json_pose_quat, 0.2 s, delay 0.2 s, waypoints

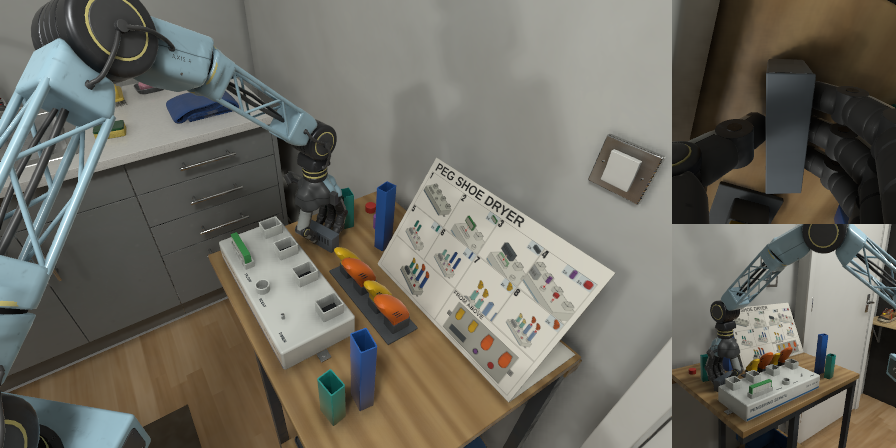R 772 -249 37, 0 -1 -100, 86 -51 0, 24, tips 0 -23 174, 30 24 178, 0 24 178, -30 24 177. Base. Camera -33 -449 753, 75 15 -64, 17 -99 -3
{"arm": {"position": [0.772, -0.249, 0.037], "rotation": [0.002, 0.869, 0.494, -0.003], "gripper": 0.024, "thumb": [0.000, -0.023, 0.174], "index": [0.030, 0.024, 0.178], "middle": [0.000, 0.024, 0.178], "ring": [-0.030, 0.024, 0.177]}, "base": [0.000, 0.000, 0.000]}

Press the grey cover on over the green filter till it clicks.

{"arm": {"position": [0.772, -0.249, 0.054], "rotation": [-0.001, 0.871, 0.492, -0.004], "gripper": 0.009, "thumb": [0.000, 0.014, 0.154], "index": [0.030, 0.001, 0.169], "middle": [0.000, 0.001, 0.169], "ring": [-0.030, 0.002, 0.169]}}
